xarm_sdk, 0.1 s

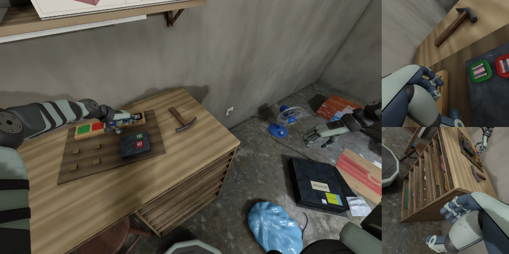R 416 -540 89, -4 -2 -100, 31 95 -3, 42, tips 13 12 104, 18 66 105, 3 66 105, -11 67 102. L 641 205 55, 0 1 -100, -71 71 1, 30, tips 13 -10 91, 13 -69 91, 5 -37 62, -8 -34 55. Base. Head -8 48. Camera 133 -13 589, 66 -9 -74, -14 -99 0
right.set_servo_cartesian([416.0, -540.5, 89.5, -178.2, -1.9, 161.9])
right.set_gripper_position(439)
right.move_thumb(12.7, 12.2, 104.3)
right.move_index(17.9, 66.4, 105.4)
right.move_middle(3.3, 66.3, 104.8)
right.move_ring(-10.7, 66.7, 101.7)
left.set_servo_cartesian([640.9, 204.6, 54.8, 179.5, 0.5, -134.9])
left.set_gripper_position(319)
left.move_thumb(12.6, -9.9, 90.8)
left.move_index(12.9, -68.7, 91.3)
left.move_middle(5.3, -36.6, 62.4)
left.move_ring(-8.3, -33.8, 55.3)
base.move(0.0, 0.0, 0.0)
head.move(-7.9, 47.9)

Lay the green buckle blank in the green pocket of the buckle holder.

right.set_servo_cartesian([416.0, -540.3, 89.7, -178.2, -1.9, 161.9])
right.set_gripper_position(441)
right.move_thumb(13.0, 11.8, 104.2)
right.move_index(17.5, 66.6, 105.4)
right.move_middle(3.2, 66.4, 104.8)
right.move_ring(-10.8, 66.5, 101.6)
left.set_servo_cartesian([622.8, 180.4, 53.7, 179.3, 0.5, -148.7])
left.set_gripper_position(321)
left.move_thumb(12.3, -10.3, 90.6)
left.move_index(12.7, -68.3, 91.3)
left.move_middle(5.4, -36.6, 62.5)
left.move_ring(-8.3, -33.8, 55.9)
